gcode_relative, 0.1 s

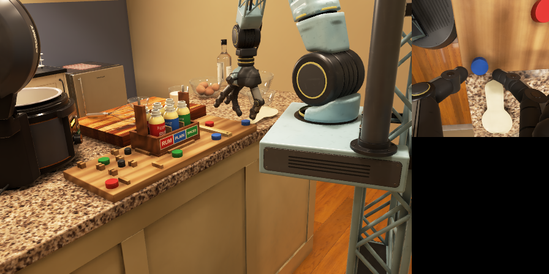R 376 -285 75, 2 -1 -100, 92 -39 2, 40, tips 0 -33 176, 30 124 157, 0 30 178, -30 125 157. Camera -44 982 470, 40 -85 -34, -91 -41 -5

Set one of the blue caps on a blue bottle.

G91 G1 X-0.2 Y0.4 Z-7.4 A0.0 B0.0 C0.0 S40.6
